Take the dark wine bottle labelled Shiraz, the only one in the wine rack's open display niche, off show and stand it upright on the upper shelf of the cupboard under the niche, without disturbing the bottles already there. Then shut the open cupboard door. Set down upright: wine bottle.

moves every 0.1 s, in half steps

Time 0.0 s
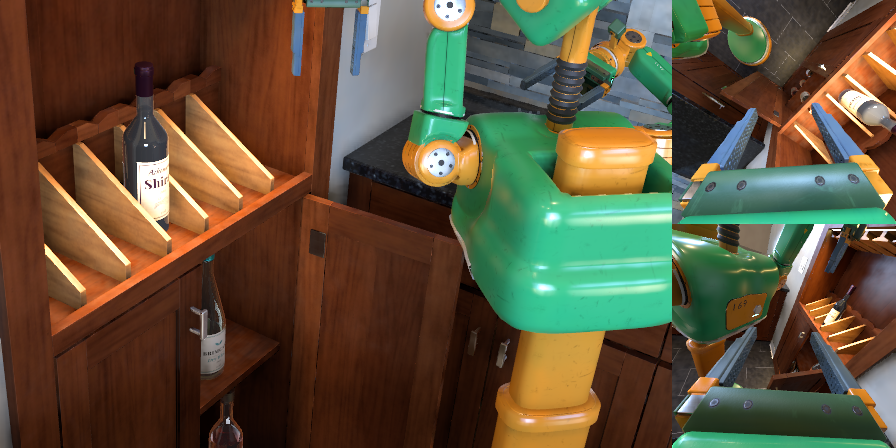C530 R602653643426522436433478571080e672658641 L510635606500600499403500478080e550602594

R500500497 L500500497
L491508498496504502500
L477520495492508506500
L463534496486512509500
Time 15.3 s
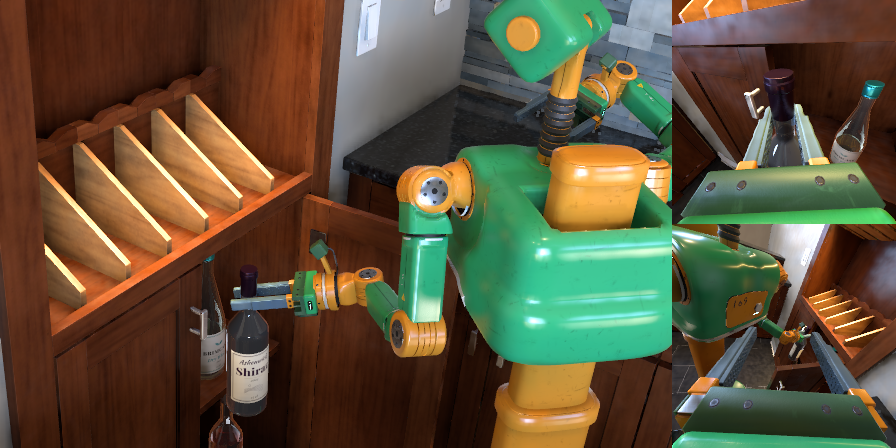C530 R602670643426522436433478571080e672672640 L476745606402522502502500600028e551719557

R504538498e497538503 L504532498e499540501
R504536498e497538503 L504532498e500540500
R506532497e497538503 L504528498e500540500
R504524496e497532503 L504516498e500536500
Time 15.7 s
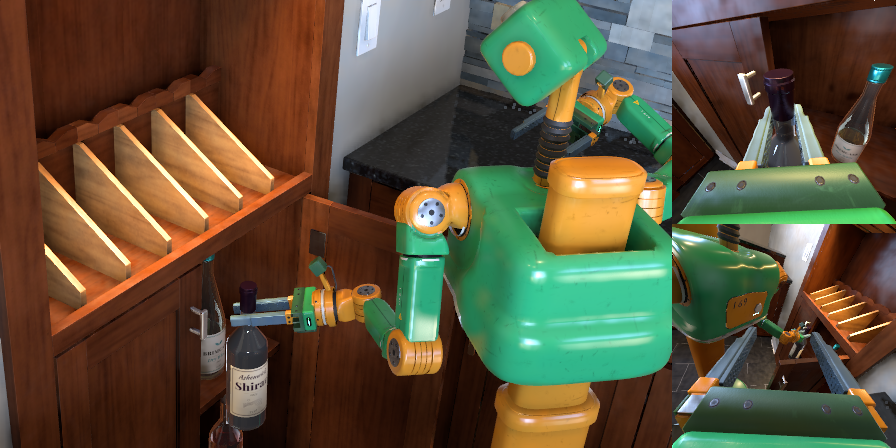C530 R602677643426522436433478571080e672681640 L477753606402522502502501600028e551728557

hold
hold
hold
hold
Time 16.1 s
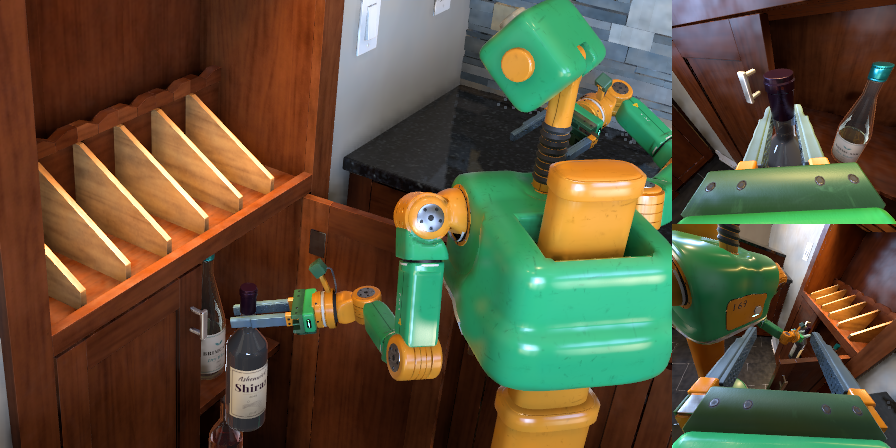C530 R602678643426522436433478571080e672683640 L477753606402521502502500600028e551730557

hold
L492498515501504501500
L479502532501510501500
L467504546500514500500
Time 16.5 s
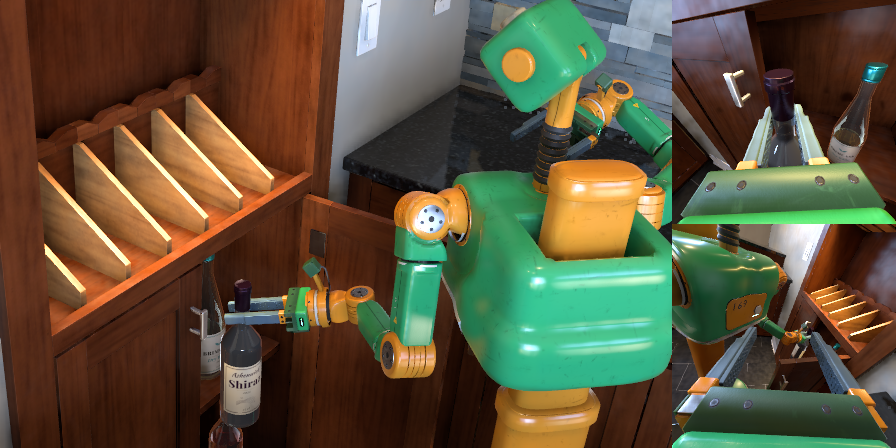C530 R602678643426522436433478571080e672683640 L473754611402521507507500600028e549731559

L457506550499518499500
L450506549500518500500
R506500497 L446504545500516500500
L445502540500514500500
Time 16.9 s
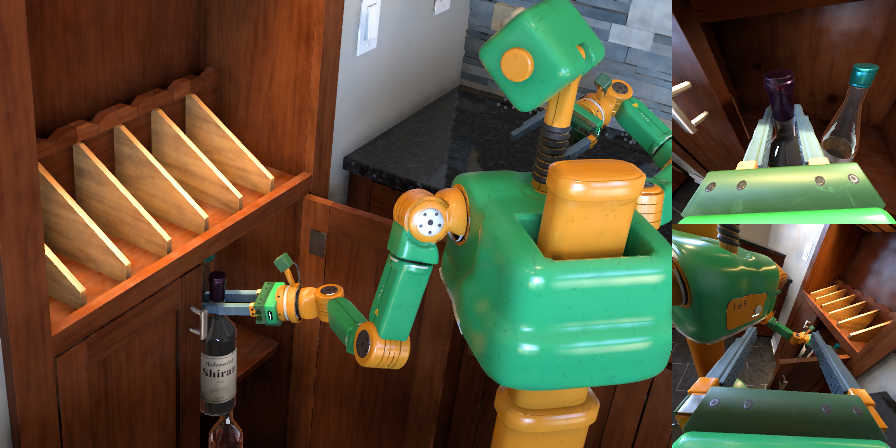C530 R602678643426522436433478571080e672683640 L460757622404521519519500598028e539731564

L447500535500514500500
L446500532500514500500
L448498528499512499500
L453496525499510499500
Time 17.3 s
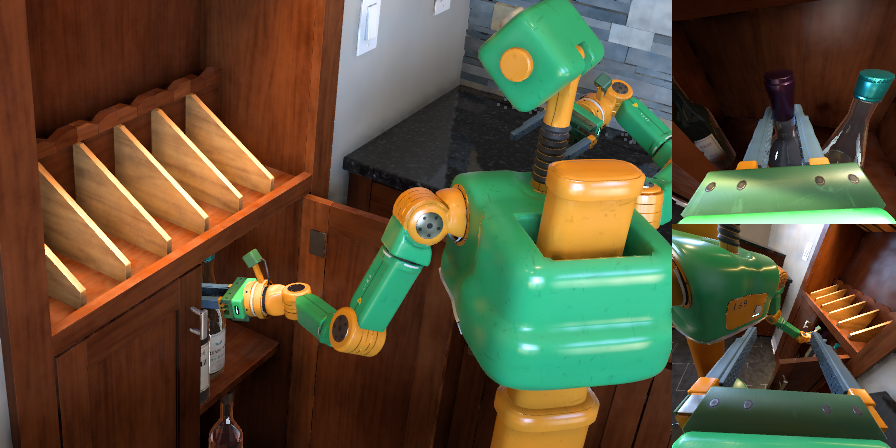C530 R602678643426522436433478571080e672683640 L447758629406521528528500596028e530729570

L461496522500508500500
L472496516500506500500
L483496509499504499500
L494500503
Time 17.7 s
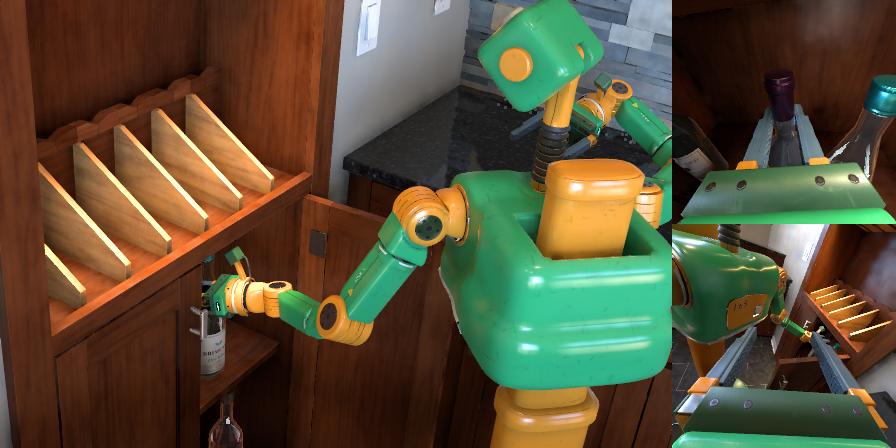C530 R602678643426522436433478571080e672683640 L441759633408521532532500595028e525727574

L501504499500502500500
L504508498
L504510498
L504504498
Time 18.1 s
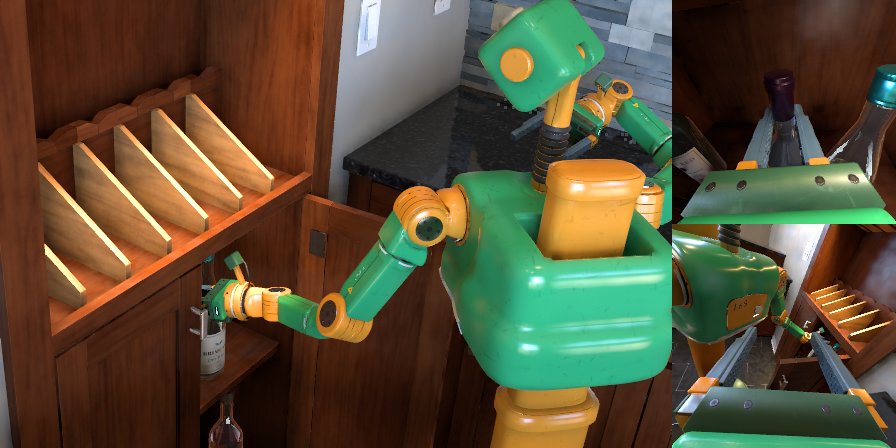C530 R602678643426522436433478571080e672683640 L441761633408521532533500594028e524727576

hold
hold
L501504499500500500528
hold
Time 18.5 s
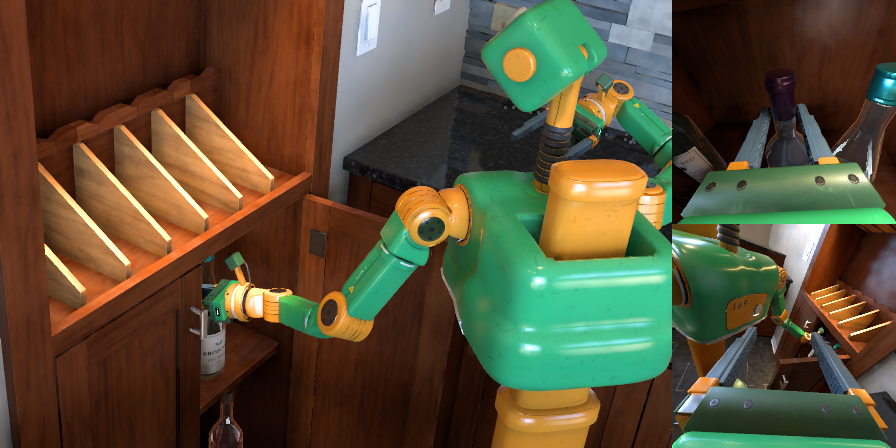C530 R602678643426522436433478571080e672683640 L441762633408520532533500594051e524727577

hold
hold
hold
hold
L504498496
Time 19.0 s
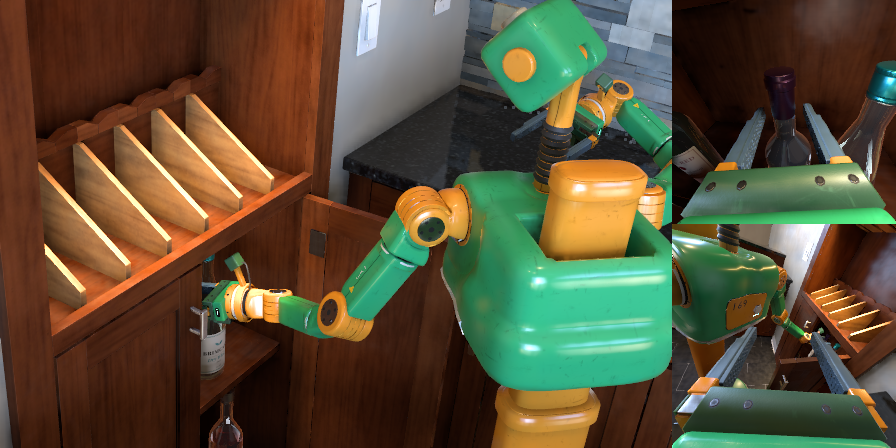C530 R602678643426522436433478571080e672683641 L441762633408521532533500594056e524727577

L517496491e503502481
L532494486
L546490482
L554488479500502500500
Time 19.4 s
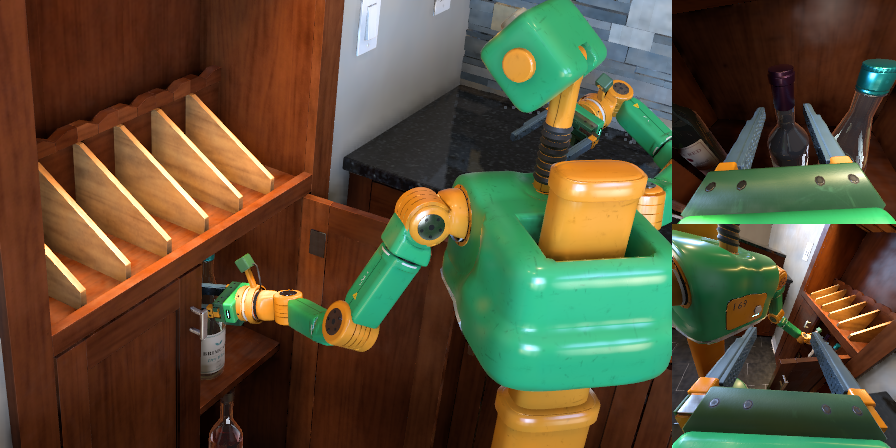C530 R602678643426522436433478571080e672683641 L446761631408521532533500594056e527729571

L563484481500510500500
L567482485501516499500
L565480491501522499500
L559478500501528499500
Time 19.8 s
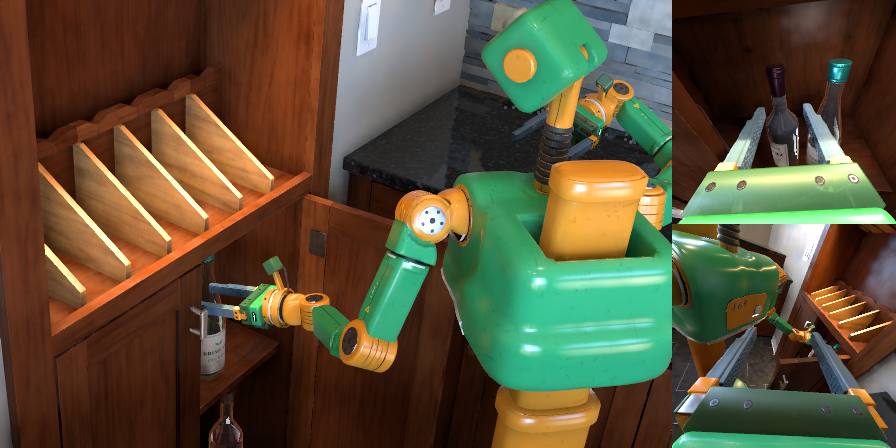C530 R602678643426521436433478571080e672683641 L461757627412523542543500590056e533728557

L556478507501532499500e493472445
L554478511501532499500
L553478516503534497500
L552476517501534496500
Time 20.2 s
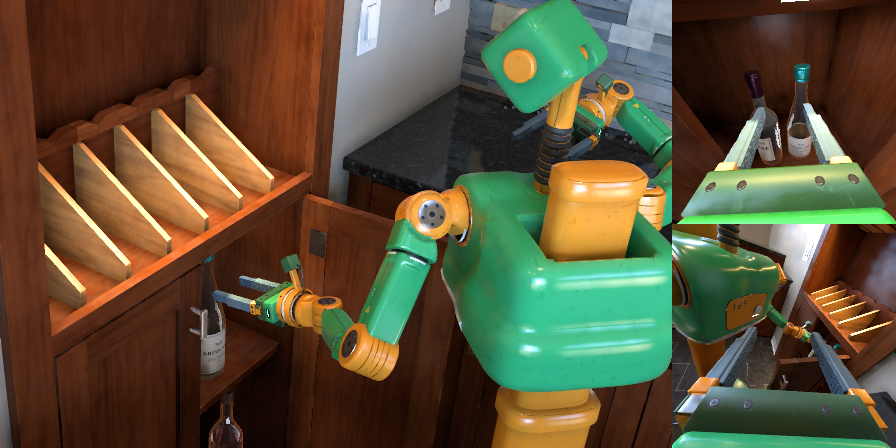C530 R602678643426521436433478571080e672683641 L473753629425524562564497577056e532721546

L543478515500528497500
L532486513501522499500
L516492506
L504496501501504501500
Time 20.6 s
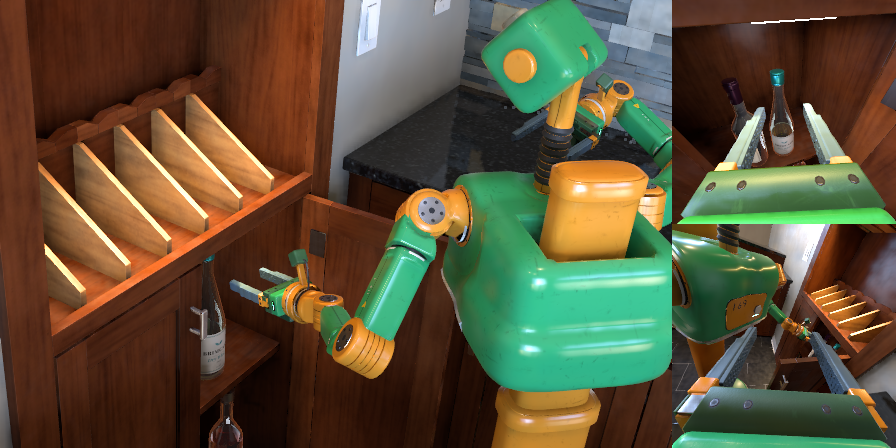C530 R602678643426522436433478571080e672683641 L479749632437525573575496566056e529717542

hold
hold
hold
hold
L499500499
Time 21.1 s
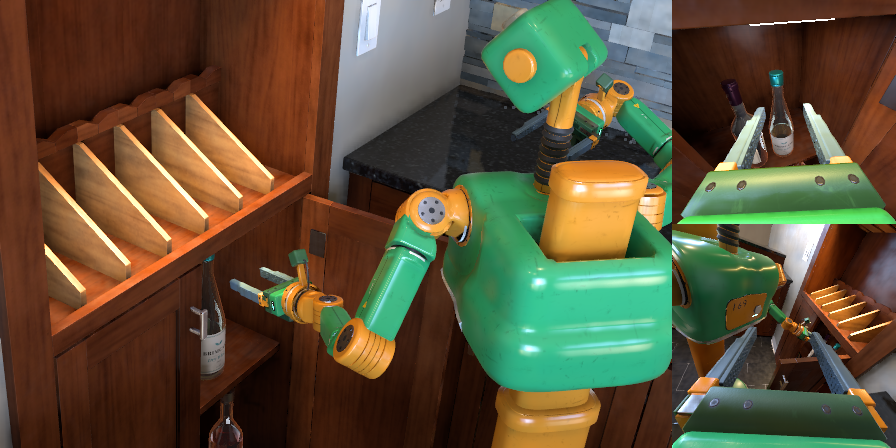C530 R602678643426522436433478571080e672683641 L480749632437524574575496566056e530717542

L496502499
L494502500
hold
hold
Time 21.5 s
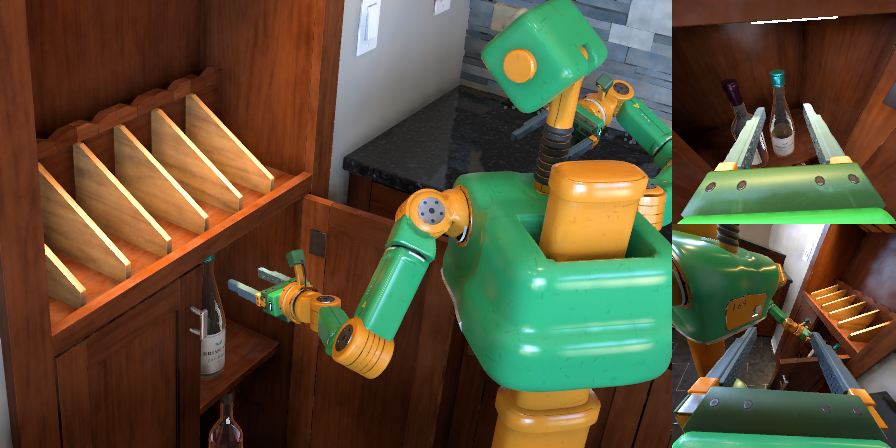C530 R602678643426522436433478571080e672683641 L478750633437524574575496566056e529717543

L510494504500508500460
L518486510500518500460
L526478516500526500460
L535472521501534501476
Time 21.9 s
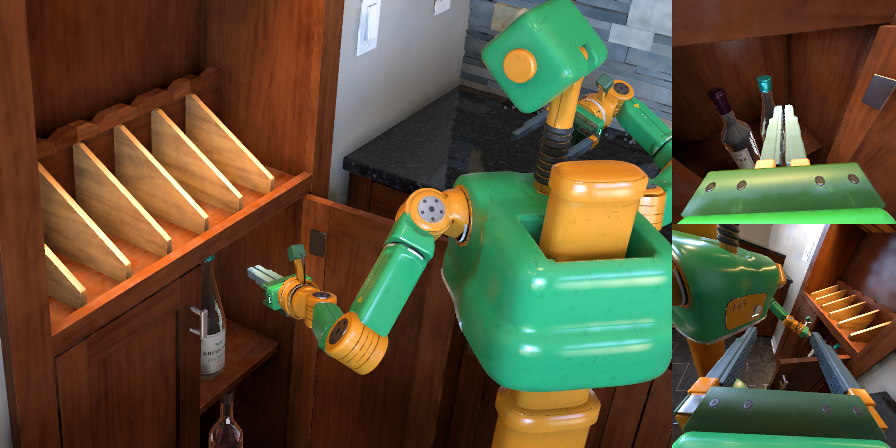C530 R602678643426522436433478571080e672683641 L482747635446524581583496556003e527714541

L541468523501538501500
L542468525500538500500
L542466525500538500500
L544464523500538500500
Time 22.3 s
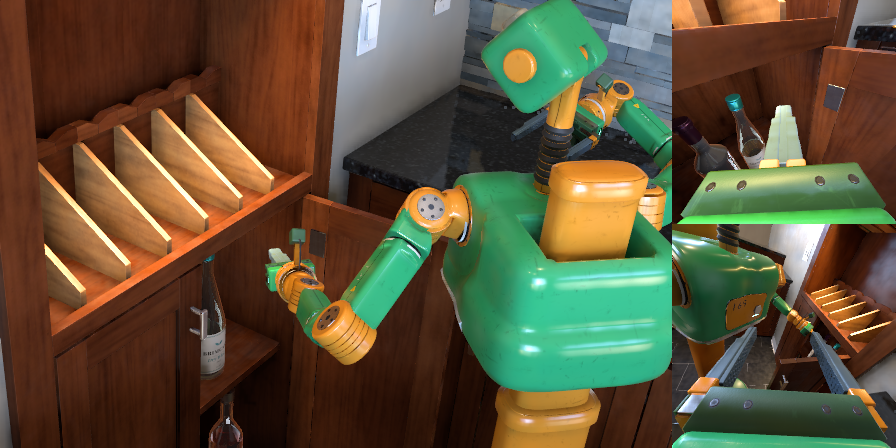C530 R602678643426522436433478571080e672683641 L491739642475524594596496527000e522708540

L546464523500538500500
L546464523499538501500
L546462520499538501500
L548460519499536501500
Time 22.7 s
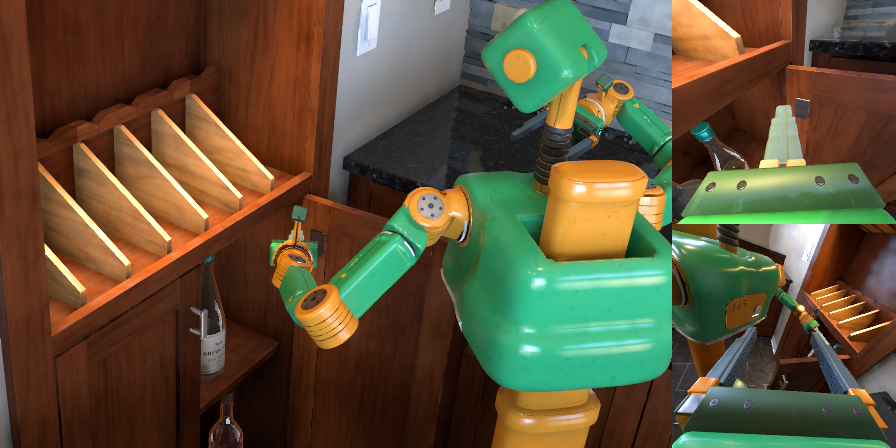C530 R602678643426522436433478571080e672683641 L500731647499525597600496502000e515703542

L549460517499536501500
L552460517496538502500
L553460516494538503500e470488533
L552460514494536503500e472490537
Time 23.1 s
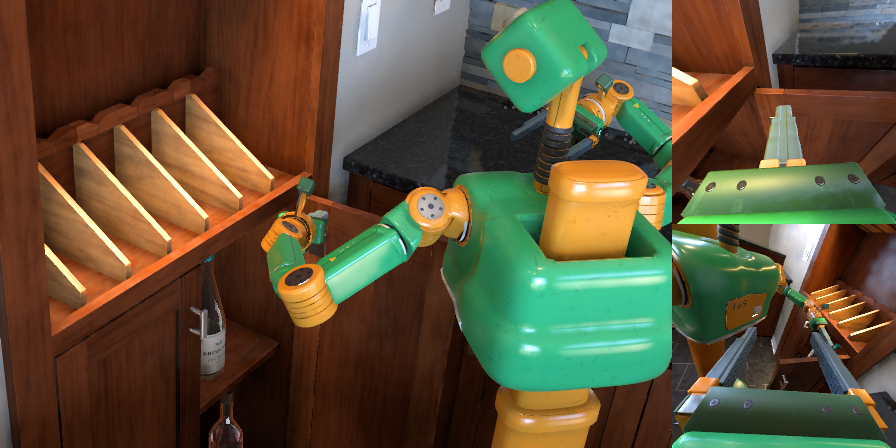C530 R602678643426522436433478571080e672683641 L512721652529529591596497471000e508699547

L550462516492536503500
L553466519490536505500
L558472520486534506500
L563478522485532508500
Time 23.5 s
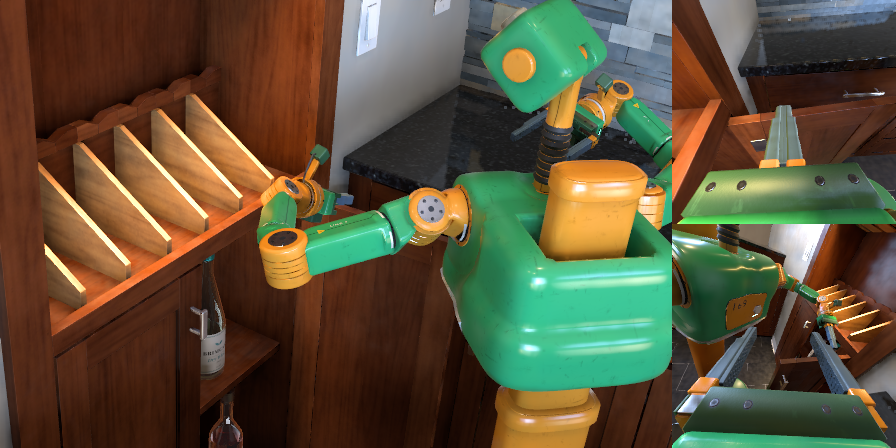C530 R602678643426522436433478571080e672683641 L525714657550539577584497446000e499690559

L572488525485530511500
L582500526482528514500
L586512524481526515500
L587526517480524517500
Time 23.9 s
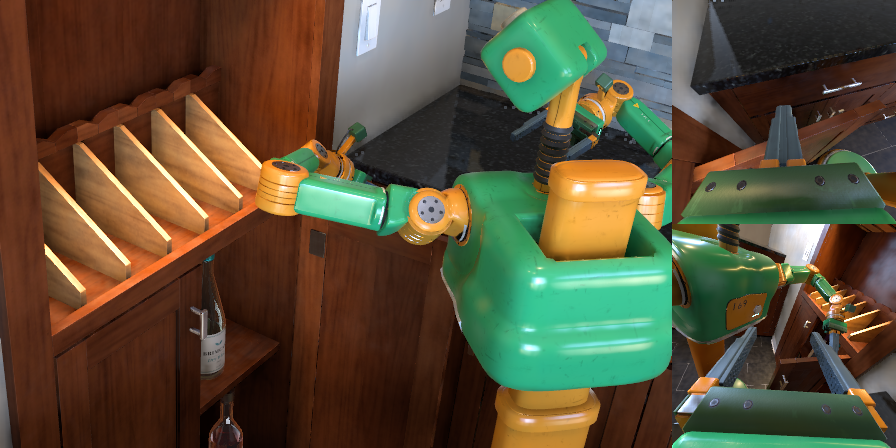C530 R602678643426522436433478571080e672683641 L542716664560556558572496430000e495671578

L585536507478522518500e527442598
L579546496478520521500e537454590
L564556480478518521500e538466575
L546560464480516519500
